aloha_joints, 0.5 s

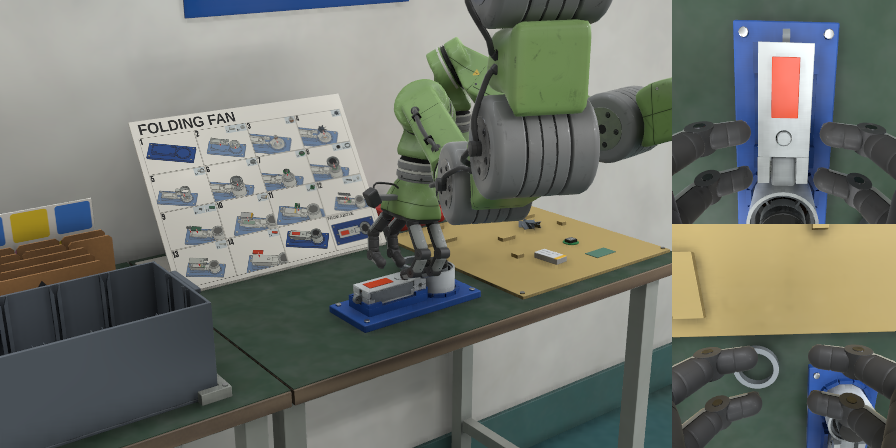R joints 3 -16 71 51 129 135 -42, 499 -223 875, 0 0 -100, -98 21 0, 33, tips 18 -24 131, 18 24 131, -18 24 130, -18 -24 130. L joints -38 0 51 50 121 133 -26, 455 -44 833, 4 17 -98, 98 -21 0, 45, tips 19 31 130, 18 -30 131, -18 -30 131, -18 30 130. Torso joints 715. Base. Camera -369 913 1327, 68 -67 -31, -71 -70 -3
[-0.663, 0.004, 0.891, 0.878, 2.116, 2.329, -0.449, 0.36, 0.019, 0.031, 0.130, 0.018, -0.030, 0.131, -0.018, -0.030, 0.131, -0.018, 0.030, 0.130, 0.060, -0.271, 1.245, 0.886, 2.258, 2.362, -0.731, 0.26, 0.018, -0.024, 0.131, 0.018, 0.024, 0.131, -0.018, 0.024, 0.130, -0.018, -0.024, 0.130, 0.715, 0.000, 0.000, 0.000]

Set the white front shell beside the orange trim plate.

[-0.665, 0.015, 0.865, 0.876, 2.131, 2.308, -0.429, 0.36, 0.019, 0.031, 0.130, 0.018, -0.030, 0.130, -0.018, -0.031, 0.131, -0.018, 0.030, 0.130, 0.061, -0.271, 1.245, 0.886, 2.258, 2.362, -0.731, 0.26, 0.018, -0.024, 0.130, 0.018, 0.025, 0.130, -0.018, 0.024, 0.131, -0.018, -0.025, 0.130, 0.715, 0.000, 0.000, 0.000]
